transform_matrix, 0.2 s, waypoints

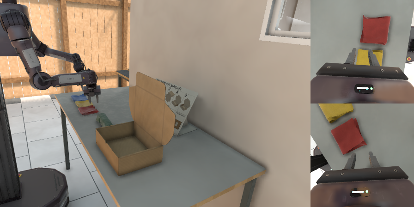R 479 -65 909, 16 30 -94, 95 -30 7, 40. L 480 126 916, 21 -38 -90, -98 -6 -20, 37. Base. Camera 136 -1558 1461, 46 82 -34, 88 -47 6
right matrix: 0.263 0.951 0.161 0.479 0.906 -0.301 0.297 -0.065 0.331 0.068 -0.941 0.909; gripper: 0.040
left matrix: -0.024 -0.977 0.211 0.480 -0.922 -0.060 -0.382 0.126 0.386 -0.204 -0.900 0.916; gripper: 0.037
base: 0.000 0.000 0.000

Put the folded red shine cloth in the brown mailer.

right matrix: 0.396 0.906 0.147 0.474 0.869 -0.422 0.259 -0.056 0.297 0.025 -0.955 0.906; gripper: 0.043
left matrix: -0.024 -0.977 0.211 0.478 -0.923 -0.060 -0.381 0.130 0.385 -0.204 -0.900 0.915
